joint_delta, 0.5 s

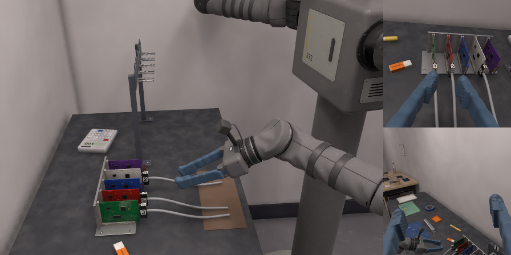R joints 83 45 0 143 -123 107 7, 320 -146 642, 68 73 -7, 73 -67 12, 124. L joints 33 62 -56 133 27 -60 -104, 543 193 141, 82 -30 -48, -35 -94 0, 28. Camera 684 909 689, -19 -85 -49, -97 23 -1

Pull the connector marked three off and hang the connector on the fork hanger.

R499500501500500500500500 L644429464408796332442500
